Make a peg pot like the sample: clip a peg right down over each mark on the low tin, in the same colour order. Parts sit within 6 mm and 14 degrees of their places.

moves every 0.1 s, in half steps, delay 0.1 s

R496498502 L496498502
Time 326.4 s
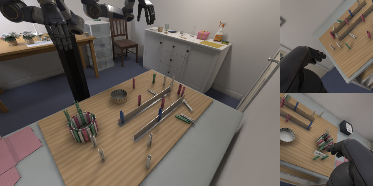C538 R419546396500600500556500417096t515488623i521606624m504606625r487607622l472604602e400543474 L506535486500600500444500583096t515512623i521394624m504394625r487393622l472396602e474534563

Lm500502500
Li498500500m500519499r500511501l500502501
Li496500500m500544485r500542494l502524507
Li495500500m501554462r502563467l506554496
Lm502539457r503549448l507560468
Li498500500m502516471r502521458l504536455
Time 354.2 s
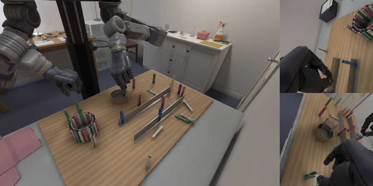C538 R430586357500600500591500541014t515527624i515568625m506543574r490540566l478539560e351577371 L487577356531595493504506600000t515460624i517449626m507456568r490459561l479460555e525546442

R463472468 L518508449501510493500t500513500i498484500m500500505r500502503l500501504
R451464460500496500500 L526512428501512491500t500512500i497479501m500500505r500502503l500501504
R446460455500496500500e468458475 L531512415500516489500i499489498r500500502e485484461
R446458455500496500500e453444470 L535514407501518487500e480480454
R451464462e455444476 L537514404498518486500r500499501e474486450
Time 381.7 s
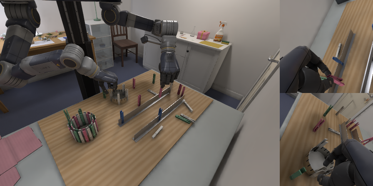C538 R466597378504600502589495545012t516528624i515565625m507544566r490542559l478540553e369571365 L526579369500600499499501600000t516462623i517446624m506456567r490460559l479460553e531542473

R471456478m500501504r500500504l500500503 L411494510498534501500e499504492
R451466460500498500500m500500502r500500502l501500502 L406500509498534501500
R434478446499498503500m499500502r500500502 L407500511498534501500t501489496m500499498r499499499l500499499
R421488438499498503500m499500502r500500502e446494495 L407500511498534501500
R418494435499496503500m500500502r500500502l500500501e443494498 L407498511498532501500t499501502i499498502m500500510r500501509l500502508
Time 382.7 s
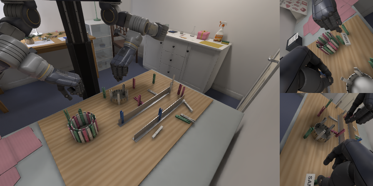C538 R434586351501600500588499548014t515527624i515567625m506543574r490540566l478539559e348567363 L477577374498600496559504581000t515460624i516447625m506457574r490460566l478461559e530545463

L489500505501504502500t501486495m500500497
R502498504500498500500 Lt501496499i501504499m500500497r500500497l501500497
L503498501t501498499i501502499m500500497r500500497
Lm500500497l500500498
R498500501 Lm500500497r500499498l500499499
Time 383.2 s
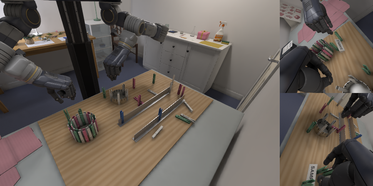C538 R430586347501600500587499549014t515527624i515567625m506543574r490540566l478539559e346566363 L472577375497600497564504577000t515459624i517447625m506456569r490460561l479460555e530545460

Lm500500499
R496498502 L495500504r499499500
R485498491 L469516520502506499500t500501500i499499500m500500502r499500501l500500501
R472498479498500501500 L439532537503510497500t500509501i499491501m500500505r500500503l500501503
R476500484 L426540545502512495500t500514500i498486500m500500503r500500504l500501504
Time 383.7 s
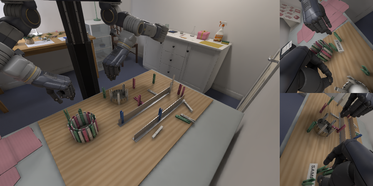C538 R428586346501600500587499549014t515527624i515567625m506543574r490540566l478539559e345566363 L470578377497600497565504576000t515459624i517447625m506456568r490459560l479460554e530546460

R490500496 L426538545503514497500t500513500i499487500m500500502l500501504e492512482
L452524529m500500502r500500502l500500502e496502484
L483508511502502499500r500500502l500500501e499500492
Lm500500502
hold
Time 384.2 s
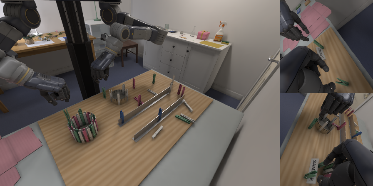C538 R425586344500600500587500549014t515527624i515567625m506543574r490540566l478539559e344565363 L455586385500600500571500570015t515474624i515432625m507456573r490459565l478461559e529548457

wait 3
R501498502
Lt500499500
hold
hold
L499500503500506500500
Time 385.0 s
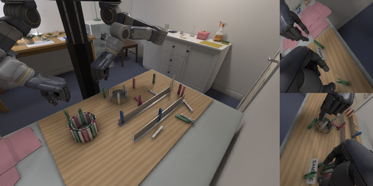C538 R426586344500600500587500549014t515527624i515567625m506543574r490540566l478539559e344565363 L456586385500600500571500570015t515474624i515432625m507457574r490459566l478461559e529549457

L499500503500512500500
L498498501500520500500
L498498501500526500500
L501500502500530500500
L499500503500532500500
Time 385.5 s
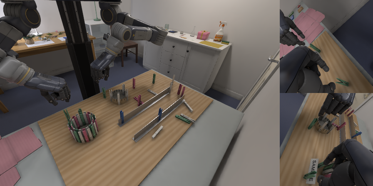C538 R426586344500600500587500549014t515527624i515567625m506543574r490540566l478539559e344565363 L455586385500600500580500559015t515474624i515432625m507457574r490459566l478461559e528549455

L499498503500532500500
L498498501499532498500e498496479
L498500501500534500500
L498500501500534500500
L499500503500532500500
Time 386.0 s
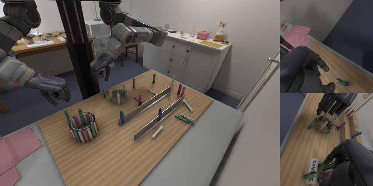C538 R426586344500600500587500549014t515527624i515567625m506543574r490540566l478539559e344565363 L455586385500600500596500528015t515474624i515432625m507457574r490459566l478461559e526549449

L501500502500532500500
L499498503500532500500e492494471
L499498503500528500500
L500500500500520500500
L500500500500514500500
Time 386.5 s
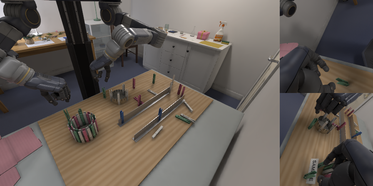C538 R426586344500600500587500549014t515527624i515567625m506543574r490540566l478539559e344565363 L455586385500600500600500502015t515474624i515432625m507457574r490459566l478461559e525549444

L499498503
hold
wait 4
L501500502
hold
hold
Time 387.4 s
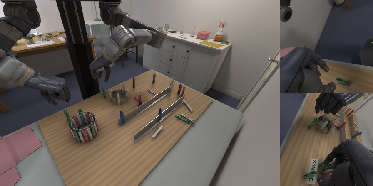C538 R426586344500600500587500549014t515527624i515567625m506543574r490540566l478539559e344565363 L456586385500600500600500496015t515474624i515432625m507457574r490459566l478461559e524548442

L499500503
hold
L499504503
L499518503499498498500
L501536502499496498500e499512509
L501544502e498516510
L499542503t500497500i500503500e497518508
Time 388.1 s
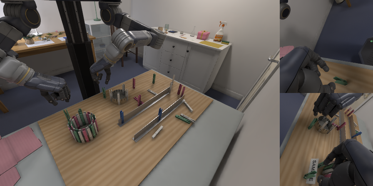C538 R426586344500600500587500549014t515527624i515567625m506543574r490540566l478539559e344565363 L456590385501600500600499497015t515474624i515432625m507457574r490459566l478461559e524550443

L499532503t500496500
L498520501i500504500
R499498503 L500510500t500497500i500504500
Lt500497500i500504500
L499498503t500497500i500504500
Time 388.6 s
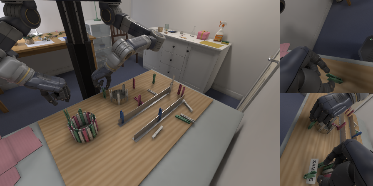C538 R426586344500600500587500549014t515527624i515567625m506543574r490540566l478539559e344565363 L456598385501600500600499497008t515469624i516436625m507457574r490459566l478461559e523554444

Lt500497500i500504500
Lt500497500i500504500
L501496502t500497500i501504500
L499486503t499500500i500501500
L499472503500498500500t500494498i501507497m500500499r500500499l501500499
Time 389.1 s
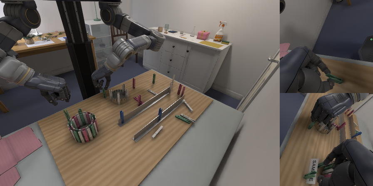C538 R426586344500600500587500549014t515527624i515567625m506543574r490540566l478539559e344565363 L456598385501600500600499498002t515466624i516441626m507457574r490459566l478461559e523554444

L499452503500494500500t501488496i502513495m500500497r500500497l501500497
L501436502500488500500t502484494i503516494e511470500
L506432504499480503500m500500497r500500497l501500497e515466511
L515438505499474503500m500500497r500500497
L527452508501470502500m500500497l500500498
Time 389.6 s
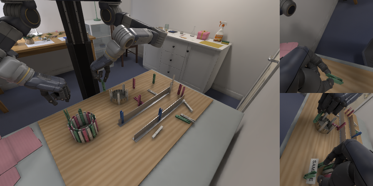C538 R425586344500600500587500549014t515527624i515567625m506543574r490540566l478539559e344565363 L456584385500600500600500507000t515464623i517443625m507456571r490460562l479461556e526547445

L534466509501466502500m500500497r500500497l500500498
L541482511499466503500
L546494511499466503500m500500497r500499497l500499498
L546498511499466503500e508502560
L546500511498466501500m500500497l500499498
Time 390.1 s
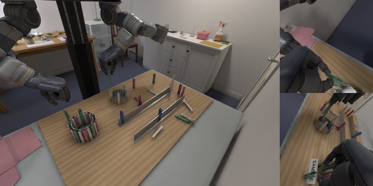C538 R426586344500600500587500549014t515527624i515567625m506543574r490540566l478539559e344566363 L466577387498600499593502538000t515464623i517443625m507456566r490459558l479460553e530546459

L545500509498466501500t503486495m500499498r499499499l500499499
L543500510498466501500
L541498511500468500500
L539498510500472500500r500499499
L529500507498478501500
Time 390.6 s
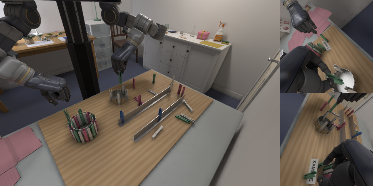C538 R426586344500600500587500549014t515527624i515567625m506543574r490540566l478539559e344566363 L480577390497600497574504567000t516464623i517443625m507455563r490458557l478459551e530547477

L519500505498484501500e497498523
hold
hold
hold
hold
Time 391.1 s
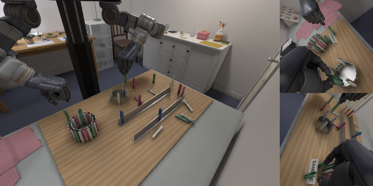C538 R426586344500600500587500549014t515527624i515567625m506543574r490540566l478539559e344565363 L484577390497600496567505574000t516464623i517443625m507455563r490457556l478459551e529547480

L499498503
hold
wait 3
R498518501501504502500 L500502500500506500500
R498538501501506502500 L500510500500512500500
R498546501 L500532500500510500500
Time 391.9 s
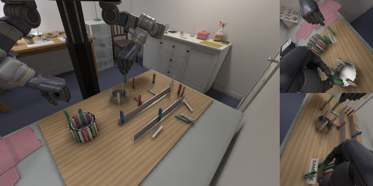C538 R426587344500600500588500548014t515527624i515567625m506543574r490540566l478539559e344566364 L484577390497600496569505573000t516464623i517443625m507455563r490457556l478459551e529547480

R498542501t500504500i500496500 L498552501
R497532503i500495500 L499556503500498500500e489526509
R497520503t500504500i500495500 L499554503500496500500
R499510503t500504500i500495500 L500548504500494500500
Rt500504500i500495500 L497542503499494498500
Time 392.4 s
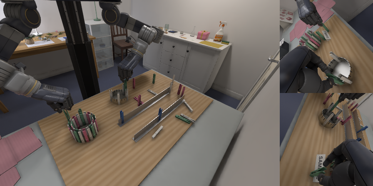C538 R425598344499600500588500547007t515531624i516562626m506544574r490540566l478539559e344571368 L484591390496600497570505571000t516464623i517443625m507455563r490457556l478459551e526556482

Rt500504500i500494500 L497532503499496498500
Rt500504500i501494500 L497522503t502489497i501512496
Rt500503499i501496498 L498512501500498500500t500496499i500504499
R498496501t501510497i502490496m500500497r500501498l501500498 Lt500501500i500499500
R498486501t502516494i503485493r500500497 Lt500502500i500498500
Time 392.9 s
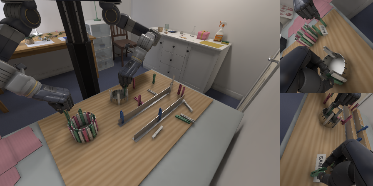C538 R425598344499600500588500547002t515533625i516557626m506544574r490540566l478539559e344571368 L484597390497600496568505573000t516464624i516443625m507455563r490457556l478459551e524559483

R500472500500502500500t502517494i503484494m500500497r500500497l501500497 Lt500503500i500497500
R501452502500506500500t502517494i502484494m500500497r500500497e497478484 L499500503t500504500i500496500
R502436504502512499500m500500497r500500497l500500498e494472481 L499496503t500506500i500493500m500500502r500501502l500501502
R511432511501522497500i502484493m500500497r500500497l500500498 L499482503i499494500m500501507r500502506l501502505
R526436520499528498500m500500497r500500497l500501498 L501466502t500504501m500500506r500500505l500501504e511480495
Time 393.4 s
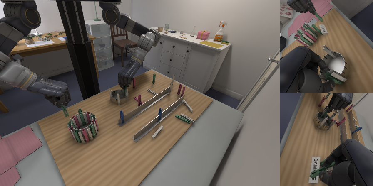C538 R426588344500600501591500542000t515536624i516556625m506544569r490540562l479539556e343567365 L484598390497600496568505573009t516470624i516437625m507455564r490458557l478459552e524559483

R547450530500532500500 L515458505500494500500m499500506r500500503e512472502
R564466538501536497500i502485494m500500497r500501497l500501498 L536456509500488500500m499499503r500500502l500500502
R575482544501538497500 L560466514502482499500m500500502r500500502
R579494549499538498500m500500497l500501498 L581478518502474499500m500500502r500500502
R582500550499538498500m500501498r499501499 L595488518502470499500r500500502l501500502e492492543
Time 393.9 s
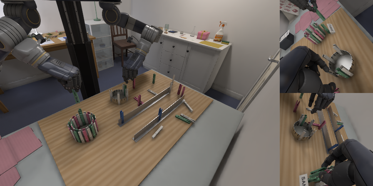C538 R440577352501600501599499512000t515536624i517556625m506544565r490541558l479541553e349564361 L492588392498600497562504579015t515474625i516433625m506456572r490459563l478460557e526553486

R582500550501538497500 L603496522502468499500e492488538
R582498550499538498500 L604498521502466499500m500500501e493488534
R580498551499538498500t503516495r500501499 L604496521502466499500r500501501l500500501e493490525
R580500551498538496500 L604496521504466498500e496490517
R579500549498536496500 L602496520503468497500r500501501e500488511
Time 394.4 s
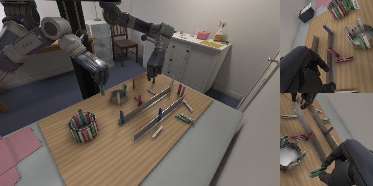C538 R463577365502600500597498476000t515536624i517556625m506545563r490542556l478541551e368562358 L520586397499600498535502594015t515474625i516433625m506456573r490459565l479461559e523551497

R573498545499534498500 L597496518501470497500e501488508
R565498542499532498500 L586496518502472499500e503490501
R551500533499524498500 L565496514502478499500e504492498
R533500521499516498500 L543498508501486497500e503496497
R513498510499510498500 L519498503501492497500e503496497
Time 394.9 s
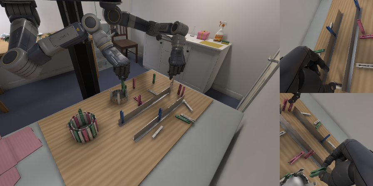C538 R483577377503600498586496449000t516536624i517556625m506545563r490542556l478541551e392557362 L546586402499600500508500600015t515474625i516433625m506456574r490460566l478461560e524548499

hold
L496498502
hold
hold
hold
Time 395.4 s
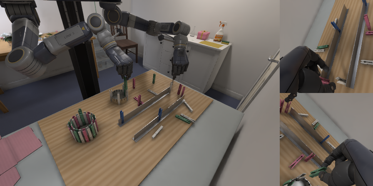C538 R485577378504600497583496445000t516536624i517556625m506545563r490542556l478541551e395556363 L549586402500600500505500600015t515474625i516433625m506456574r490460566l478461560e524547499

Rt504515494r500501500 L496498500
hold
hold
R498498501 L496498500
hold
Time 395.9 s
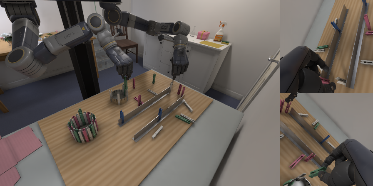C538 R485577378504600497584496445000t517536624i517556625m506545563r490543556l478541551e395556363 L548586402500600500505500600015t515474625i516433625m506456574r490460566l478461560e524547499

hold
R497504499500494500500
R497512497499490503500
R495532498
R496550500 L498502501
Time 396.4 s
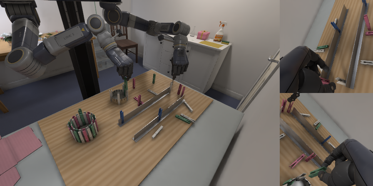C538 R486578377503600497586496449000t517536624i517556625m506545563r490543556l478541551e394557363 L548586402500600500505500600015t515474625i516433625m506456574r490460566l478461560e524547499

R496556502 L498518501498504501500
R498552501e488520507 L497534499498508501500
R498548501 L497542499500506500500
R498542501t500515495 L498542501t500495500i500504500
R496532502 L498532501t500494500i500505500
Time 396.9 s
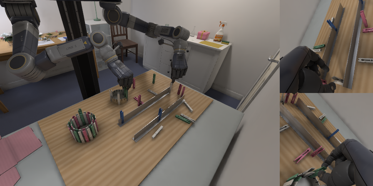C538 R485592377502600497586496449000t518536624i517556625m506545563r490543556l478541551e390563365 L548593402500600500509500600015t515474625i516433625m506456574r490460566l478461560e523551498

R496520502t500512496i501488495 L496520502t500494500i500505500
R496512502t501504499i500496499 L496508502t499494500i500505500
Rt501500500i500501500 Lt499495500i500505500
Rt501498500i500502500 Lt500494500i501506500
Rt501497500i500503500 Lt500498499i500502499
